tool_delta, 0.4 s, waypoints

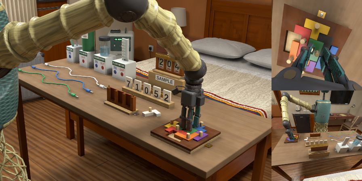R 226 616 1256, -2 100 0, 68 1 73, 34. Camera 665, 1 36 93, 100 -1 0

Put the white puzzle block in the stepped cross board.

R514501447500500508500
